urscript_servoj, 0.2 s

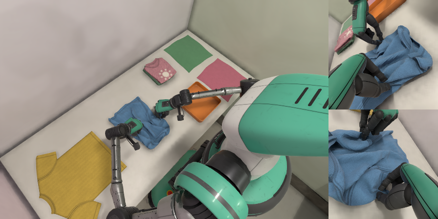R joints 31 41 -58 113 32 -55 22, 411 -43 15, -3 3 -100, 77 64 0, 0, tips 16 39 123, 18 55 124, 7 45 63, -10 43 56, -22 42 51. L joints 32 45 -45 100 79 -65 -54, 423 123 32, 0 -1 -100, -9 100 -1, 0, tips 15 -38 126, 16 -52 126, 6 -45 62, -10 -43 56, -22 -42 51. Torso joints 276. Base. Camera 140 344 992, 26 -39 -88, -71 -69 10
servoj([0.5356, 0.7155, -1.0144, 1.9636, 0.5590, -0.9521, 0.3817]) # right
rq_move(255) # right
set_thumb([0.016, 0.039, 0.123]) # right
set_index([0.018, 0.055, 0.124]) # right
set_middle([0.007, 0.045, 0.063]) # right
set_ring([-0.010, 0.043, 0.056]) # right
set_little([-0.022, 0.042, 0.051]) # right
servoj([0.5643, 0.7802, -0.7795, 1.7412, 1.3839, -1.1410, -0.9354]) # left
rq_move(255) # left
set_thumb([0.015, -0.038, 0.126]) # left
set_index([0.016, -0.052, 0.126]) # left
set_middle([0.006, -0.045, 0.062]) # left
set_ring([-0.010, -0.043, 0.056]) # left
set_little([-0.022, -0.042, 0.051]) # left
set_torso([0.276])
set_base([0.000, 0.000, 0.0000])

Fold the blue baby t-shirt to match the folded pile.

servoj([0.5309, 0.7345, -0.9949, 2.0108, 0.5501, -0.9882, 0.4192]) # right
set_thumb([0.017, 0.056, 0.116]) # right
set_index([0.019, 0.040, 0.118]) # right
set_middle([0.007, 0.044, 0.063]) # right
set_ring([-0.011, 0.043, 0.056]) # right
servoj([0.5618, 0.8087, -0.7619, 1.7932, 1.3821, -1.1455, -0.8794]) # left
set_thumb([0.018, -0.063, 0.116]) # left
set_index([0.021, -0.030, 0.116]) # left
set_ring([-0.010, -0.043, 0.055]) # left
set_little([-0.021, -0.042, 0.051]) # left
set_base([0.000, 0.000, 0.0003])
